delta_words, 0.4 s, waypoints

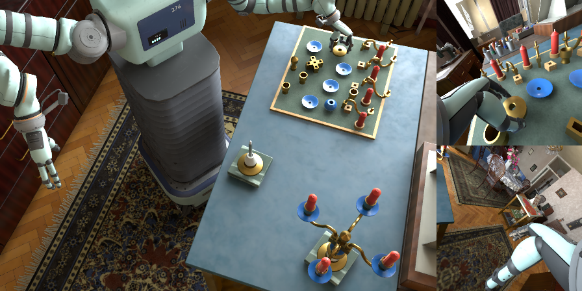R -438 865 453, 0 100 0, 18 0 -98, 81, tips 13 -10 103, 18 89 104, 3 90 105. L 383 1218 1093, -7 93 -37, -98 0 18, 31, tips 13 -9 104, 13 -67 105, 5 -38 53. Base. Camera 1258, -5 87 50, 100 6 0

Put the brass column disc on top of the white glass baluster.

R right 0 L left 85 up 65 near 111 cw 22 close 15t501486498i501514498m500500500 B500500500
